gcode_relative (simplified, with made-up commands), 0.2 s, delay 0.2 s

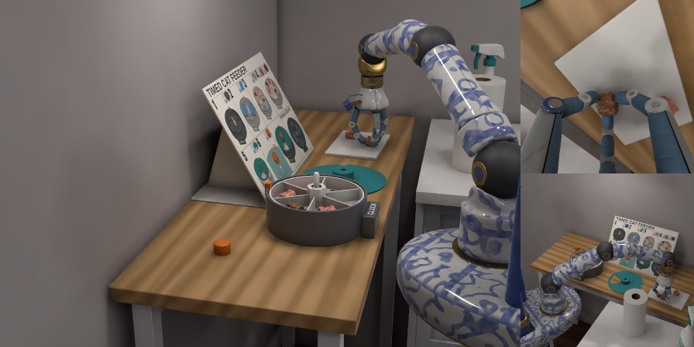R 572 -325 30, -1 -2 -100, 77 -64 1, 30, tips 0 -23 146, 18 10 146, -21 13 147. Base. Camera -459 1245 641, 63 -69 -36, -74 -67 -2

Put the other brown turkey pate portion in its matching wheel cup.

G91 G1 X-13.6 Y18.8 Z22.2 A-1.3 B-3.0 C3.6 S14.9
M100 (index) 1.0 0.0 0.1
M100 (middle) -1.0 0.0 0.0
